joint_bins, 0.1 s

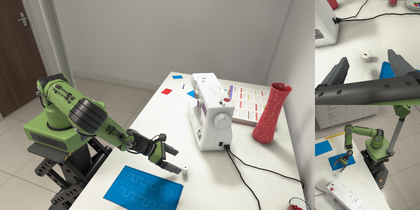R joints 32 77 33 117 -15 -48 113, 522 56 95, 77 28 -57, 38 -92 7, 94. Torso joints 259. Camera 656 -521 788, -29 77 -56, 94 35 0

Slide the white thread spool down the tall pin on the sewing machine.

132 133 134 128 133 125 130 255 128
